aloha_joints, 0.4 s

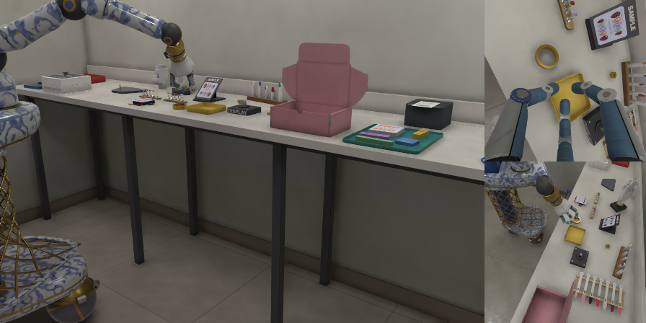R joints 73 55 0 58 40 61 -22, 391 -581 892, 59 0 -81, 30 -93 22, 24, tips 0 -20 147, 18 10 146, -18 10 146. Torso joints 469. Base. Camera -1263 -1202 1153, 92 23 -30, 24 -97 -1
[1.269, 0.967, 0.005, 1.011, 0.691, 1.069, -0.389, 0.17, 0.000, -0.020, 0.147, 0.018, 0.010, 0.146, -0.018, 0.010, 0.146, 0.469, 0.000, 0.000, 0.000]

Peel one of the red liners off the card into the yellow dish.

[1.191, 0.905, -0.005, 1.087, 0.562, 1.096, -0.541, 0.17, 0.000, -0.020, 0.147, 0.018, 0.010, 0.146, -0.017, 0.010, 0.146, 0.469, 0.000, 0.000, 0.000]
